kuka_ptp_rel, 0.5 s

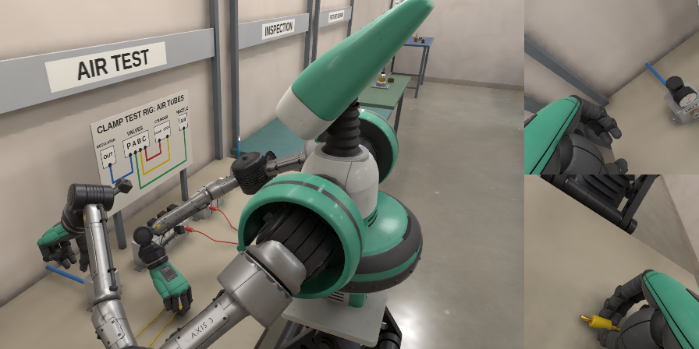R joints 70 -2 -100 49 -67 85 62, 383 61 15, 1 0 -100, -97 26 -1, 7, tips 15 34 124, 24 57 125, 6 56 125, -10 40 65, -22 39 59. L joints 38 48 -25 116 42 -90 35, 501 242 254, 0 0 -100, -100 0 0, 24, tips 15 -27 124, 24 -66 125, 6 -66 125, -10 -41 66, -21 -39 60. Torso joints 370. Base. Camera -136 691 798, 37 -82 -44, -91 -41 1

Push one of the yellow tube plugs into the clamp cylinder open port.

R: PTP_REL {A1 5.68, A2 7.21, A3 1.45, A4 12.37, A5 1.14, A6 3.92, A7 2.34}
R: GRIP(0.0)
R: SET_thumb({thumb_x 0.0, thumb_y 2.0, thumb_z -0.5})
R: SET_index({index_x 0.0, index_y -1.1, index_z -0.5})
R: SET_ring({ring_x 0.1, ring_y 0.0, ring_z -3.9})
R: SET_little({little_x 0.3, little_y 0.9, little_z -2.8})
L: PTP_REL {A1 -0.02, A2 0.01, A3 -0.01, A4 0.07, A5 -0.02, A6 -0.02, A7 0.05}
L: GRIP(24.4)
